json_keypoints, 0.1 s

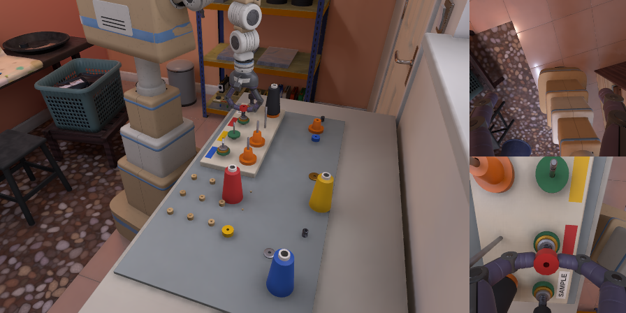R -72 -528 937, 0 0 -100, -28 96 0, 20, tips 0 -20 129, 0 16 130. L 454 134 1057, 0 0 -100, 0 -100 0, 126, tips 0 75 146, 0 -74 147. Base. Camera -893 -1055 1480, 66 45 -60, 56 -83 0
{"right": {"points": [-72.2, -528.4, 1057.1, -66.4, -547.4, 937.1, -77.6, -509.1, 937.1], "thumb": [0.0, -20.1, 129.4], "index": [0.0, 16.5, 129.9]}, "left": {"points": [453.6, 133.6, 1177.0, 453.8, 60.7, 1056.9, 454.3, 206.8, 1057.1], "thumb": [0.0, 74.6, 146.0], "index": [0.0, -74.1, 146.5]}, "base": [0.0, 0.0, 0.000]}

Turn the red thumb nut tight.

{"right": {"points": [-69.5, -528.2, 1057.7, -71.7, -540.6, 937.7, -67.0, -515.6, 937.8], "thumb": [0.0, -9.7, 124.2], "index": [0.0, -1.0, 120.1]}, "left": {"points": [453.7, 133.5, 1177.0, 453.8, 60.5, 1056.9, 454.4, 206.6, 1057.1]}, "base": [0.2, 0.1, 0.000]}
